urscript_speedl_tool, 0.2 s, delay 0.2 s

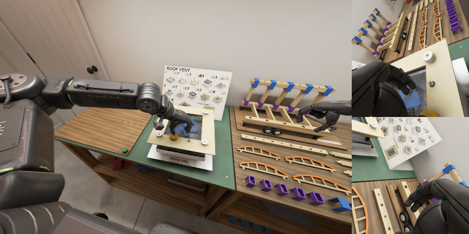R 478 306 292, 2 100 -1, -34 2 94, 40, tips 12 13 104, 20 66 105, 5 66 106, -8 34 56, -18 33 50. L 18 367 312, 0 100 2, -95 1 -31, 42, tips 13 -12 104, 20 -67 106, 5 -67 105, -8 -34 56, -18 -33 49. Base. Camera 540, 0 68 73, 100 0 0

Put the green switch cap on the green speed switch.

speedl(in_tool([0.000, 0.000, 0.000, 0.00, 0.00, 0.00]), a=5) # right
rq_move(130) # right
set_thumb([0.000, 0.000, 0.000]) # right
set_index([0.000, 0.000, 0.000]) # right
set_middle([0.000, 0.000, 0.000]) # right
set_ring([0.000, 0.000, 0.000]) # right
set_little([0.000, 0.000, 0.000]) # right
speedl(in_tool([-0.012, 0.033, -0.101, -0.01, 0.00, -0.04]), a=5) # left
rq_move(120) # left
set_thumb([0.000, 0.000, 0.000]) # left
set_index([0.000, 0.000, 0.000]) # left
set_middle([0.000, 0.000, 0.000]) # left
set_ring([0.000, 0.000, 0.000]) # left
set_little([0.000, 0.000, 0.000]) # left
set_base([0.000, 0.000, 0.00])
